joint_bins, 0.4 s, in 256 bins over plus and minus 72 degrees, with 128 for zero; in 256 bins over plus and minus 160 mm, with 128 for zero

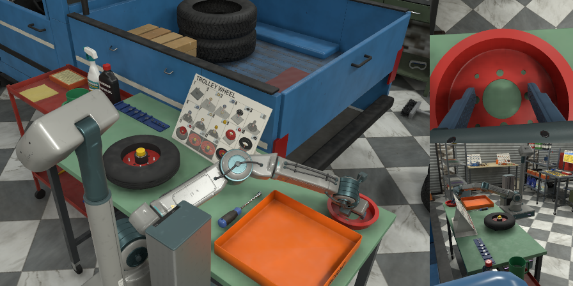R joints 104 68 -55 58 86 60 106, -345 -667 897, -1 -58 -82, -100 1 1, 69. Torso joints 475. Base. Camera -630 501 1939, 50 -65 -57, -79 -62 1

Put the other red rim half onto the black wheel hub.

128 128 129 128 129 128 127 152 128 128 128 128
